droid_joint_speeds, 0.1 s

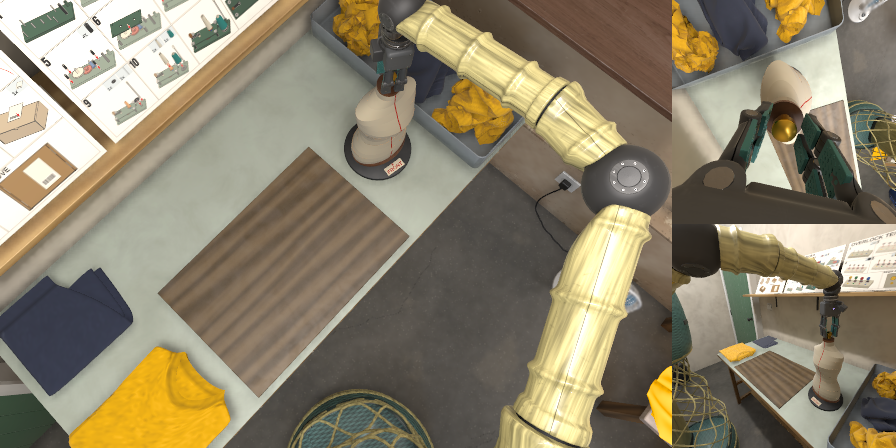R joints 113 47 56 72 110 79 123, 887 -458 408, 0 0 -100, -97 24 0, 41. Torso joints 823. Base. Camera 375 -90 1452, 24 -11 -97, -43 -90 -1

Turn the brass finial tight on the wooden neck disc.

[-0.10, 0.04, 0.21, -0.01, -0.12, 0.10, -1.95, 0.64, -0.005, 0.000, 0.000, 0.00]
